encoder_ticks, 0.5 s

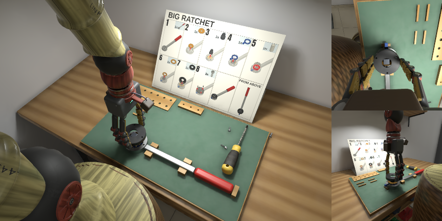R joints -14 -14 47 124 0 24 -73, 325 75 82, -1 0 -100, 100 -4 -1, 77. Torso joints 261. Camera 18 -244 654, 56 35 -75, 47 -88 -6
1887,1890,2581,3458,2048,2316,1212,77,261

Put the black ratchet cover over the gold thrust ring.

1809,1908,2590,3431,1872,2360,1457,68,261
